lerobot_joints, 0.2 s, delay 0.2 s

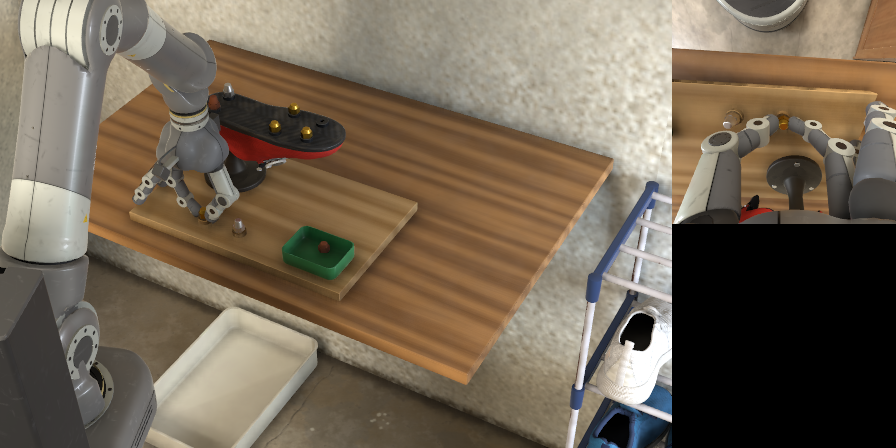R joints 12 24 8 111 -19 53 -85, 559 -45 44, 0 0 -100, 34 94 0, 10, tips 0 -18 174, 30 111 168, 0 15 177, -30 108 170. Torso joints 683. Camera -824 -575 1211, 75 17 -64, 19 -98 -3
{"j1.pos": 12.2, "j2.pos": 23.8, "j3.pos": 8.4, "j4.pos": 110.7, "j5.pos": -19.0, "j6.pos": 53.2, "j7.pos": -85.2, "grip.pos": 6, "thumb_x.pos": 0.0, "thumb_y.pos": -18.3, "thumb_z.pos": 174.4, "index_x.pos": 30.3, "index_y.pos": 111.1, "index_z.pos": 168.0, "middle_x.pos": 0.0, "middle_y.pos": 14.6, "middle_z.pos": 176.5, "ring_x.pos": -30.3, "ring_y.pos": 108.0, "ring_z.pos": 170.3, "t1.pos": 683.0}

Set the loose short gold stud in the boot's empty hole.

{"j1.pos": 12.3, "j2.pos": 23.0, "j3.pos": 8.5, "j4.pos": 110.4, "j5.pos": -19.2, "j6.pos": 54.6, "j7.pos": -85.7, "grip.pos": 0, "thumb_x.pos": 0.0, "thumb_y.pos": 3.9, "thumb_z.pos": 164.0, "index_x.pos": 30.3, "index_y.pos": 103.3, "index_z.pos": 172.2, "middle_x.pos": 0.0, "middle_y.pos": -20.4, "middle_z.pos": 156.6, "ring_x.pos": -30.3, "ring_y.pos": 109.1, "ring_z.pos": 170.2, "t1.pos": 683.1}
